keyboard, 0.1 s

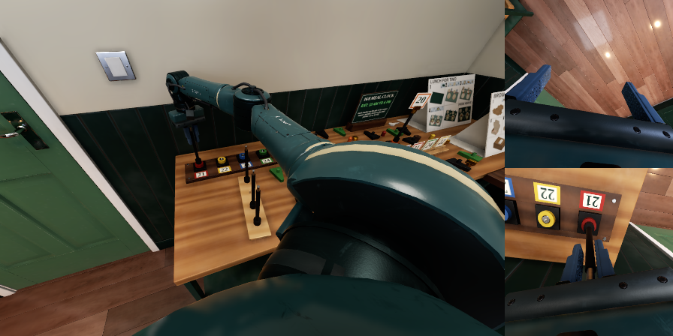R -233 348 587, -1 100 -1, -76 -1 -65, 19. L -473 282 -277, -1 100 0, -50 0 -86, 110. Base. Head -53 40. Camera 503, 0 64 77, 100 0 0

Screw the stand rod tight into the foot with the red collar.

R> x19
